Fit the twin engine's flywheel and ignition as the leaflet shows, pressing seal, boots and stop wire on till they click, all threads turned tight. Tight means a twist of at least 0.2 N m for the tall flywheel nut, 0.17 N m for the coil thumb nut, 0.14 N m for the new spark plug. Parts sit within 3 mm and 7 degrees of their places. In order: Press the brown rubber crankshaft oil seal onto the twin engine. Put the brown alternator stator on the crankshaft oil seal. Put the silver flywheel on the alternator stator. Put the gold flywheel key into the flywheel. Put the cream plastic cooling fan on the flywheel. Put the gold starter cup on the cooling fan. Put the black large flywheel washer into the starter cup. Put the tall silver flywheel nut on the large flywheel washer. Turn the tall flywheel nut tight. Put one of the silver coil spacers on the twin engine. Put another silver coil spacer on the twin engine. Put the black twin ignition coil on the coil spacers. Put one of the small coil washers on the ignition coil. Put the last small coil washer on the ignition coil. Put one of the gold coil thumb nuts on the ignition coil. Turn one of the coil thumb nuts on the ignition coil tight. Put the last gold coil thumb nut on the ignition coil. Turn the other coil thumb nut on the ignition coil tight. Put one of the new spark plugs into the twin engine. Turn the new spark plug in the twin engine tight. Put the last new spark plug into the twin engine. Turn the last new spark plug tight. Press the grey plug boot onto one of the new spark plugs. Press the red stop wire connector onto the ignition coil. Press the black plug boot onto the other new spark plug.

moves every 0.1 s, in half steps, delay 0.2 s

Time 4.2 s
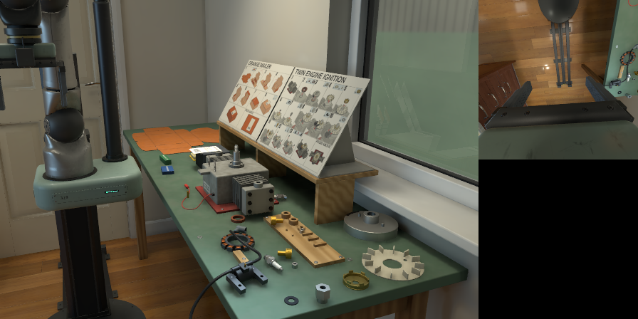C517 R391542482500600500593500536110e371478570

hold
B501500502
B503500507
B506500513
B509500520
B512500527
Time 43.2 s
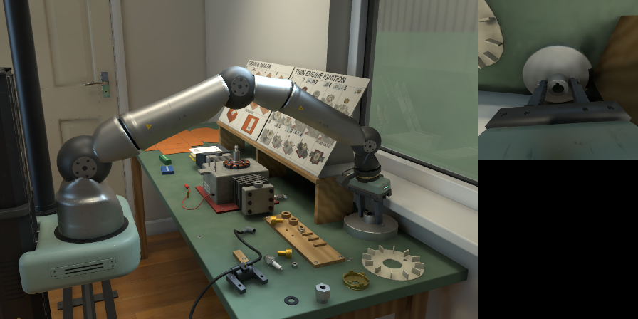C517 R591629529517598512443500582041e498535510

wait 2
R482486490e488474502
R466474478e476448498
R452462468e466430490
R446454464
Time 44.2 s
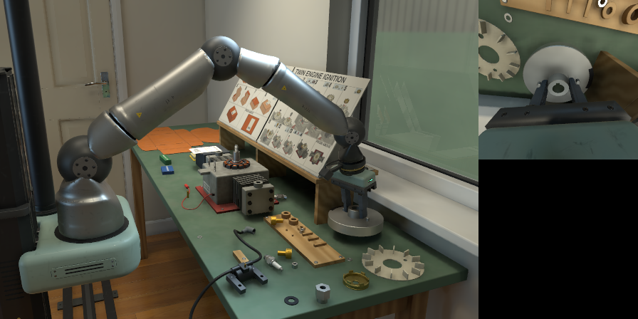C517 R576620520517598512440500580041e490518507

R416412476502468500500
R416414478502468500500
R418418488500468500500
R420426504500468500500
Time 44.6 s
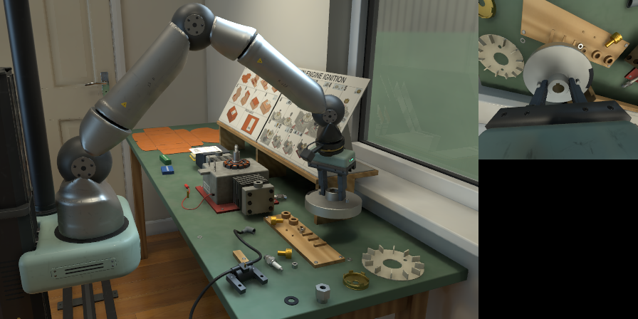C517 R559604514514598516425500566041e476501500

R428442532500468500500
R434456562500468500500
R440466588500468500500
R442472600500466500500
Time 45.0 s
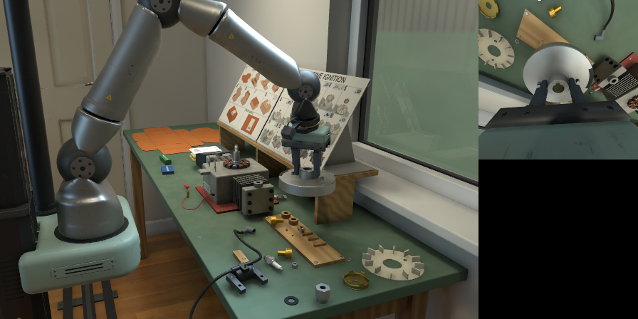C517 R542591518510598518411500546041e460489495

R442474602500466500500
R442476600502468500500
R442474600502470500500
R442476602500468500500
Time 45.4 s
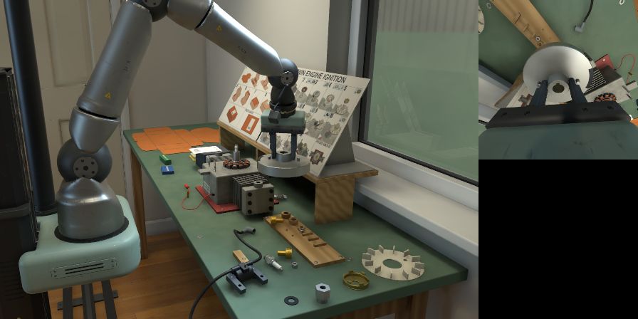C517 R529586539505598520402500522041e452486498

R444476602500468500500
R444476600502468500500
R442476600502468500500e492504532
R442476600500468500500
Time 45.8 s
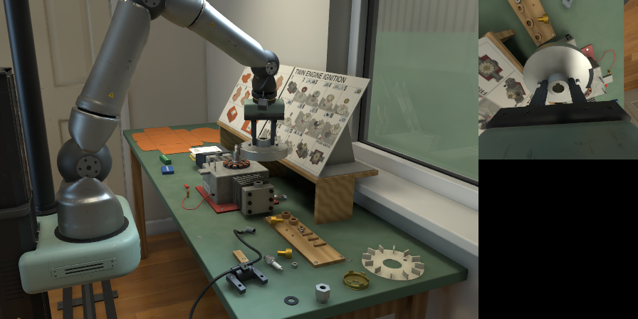C517 R516582562500598520400500498041e449485503

R442476600500468500500
R446480596502470500500
R456504578502476500500
R470532552502484500500
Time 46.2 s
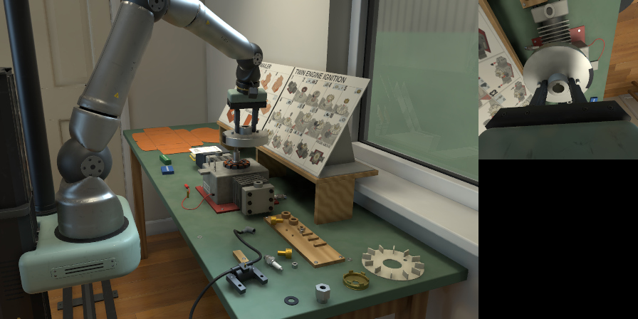C517 R503578584494598519404500473041e448487510

R484546524500492500500
R496544506
R500524498
R500504496
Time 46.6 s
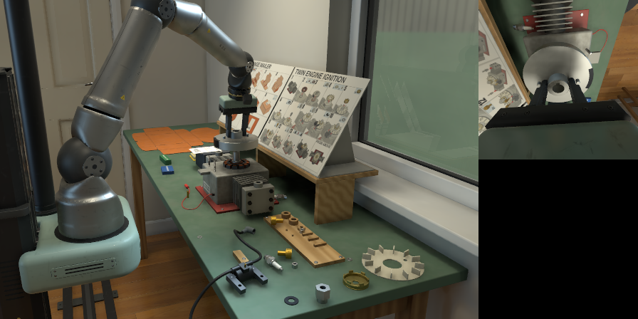C517 R497586594493598519407500463041e451490517

R500494498502500500500
hold
hold
hold
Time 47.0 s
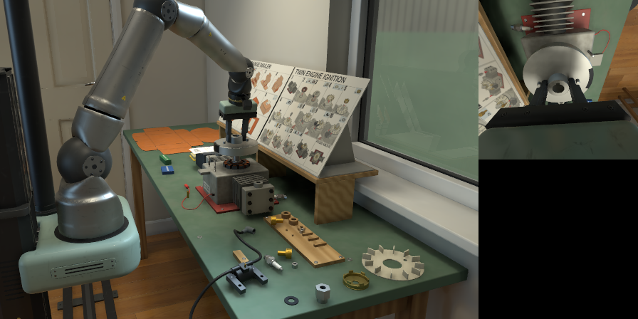C517 R497589593493598519407500463041e452491518

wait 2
R500496500
R500500500
R498504500
R498506498
R500506498
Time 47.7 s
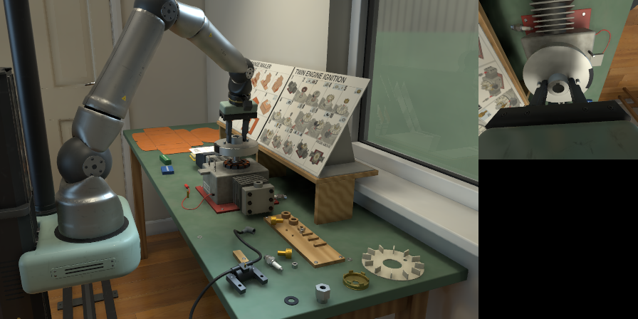C517 R497590594493598519407500463041e452491518

R500504498
R500504500
R500504500
R500506498
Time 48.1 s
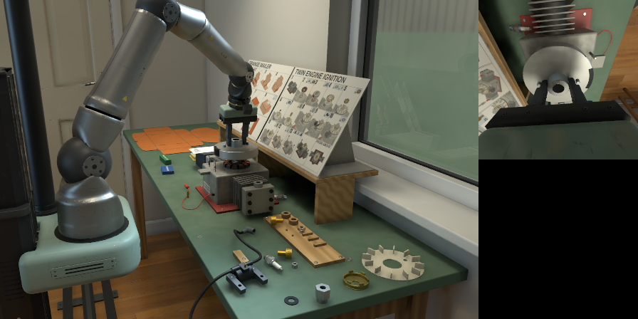C517 R497592593493598519407500463041e453492519

R498506498
R500506500
R498506500
R498504500
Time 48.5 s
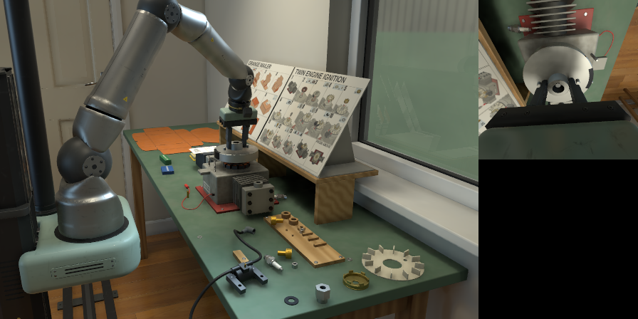C517 R497595593493598519407500463041e454493519

R498504500
R498504500
R500504500
R498504500
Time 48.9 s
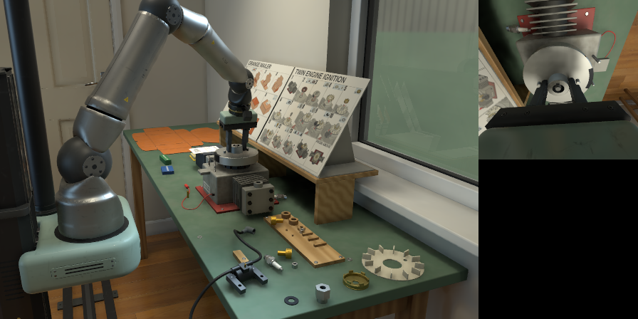C517 R497597593493598519407500463041e455493520

R498506500
R498506500
R498506500
R498504500
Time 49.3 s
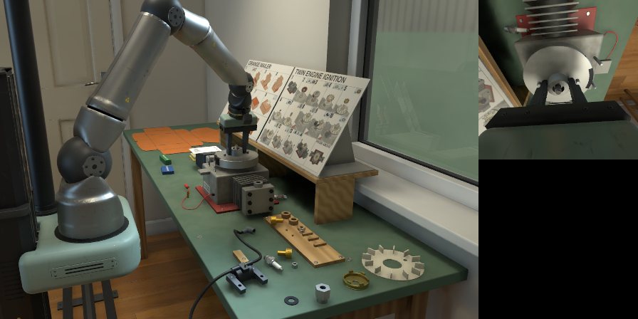C517 R497600593493598519407500463041e455494521

R498500500
hold
hold
R500494500
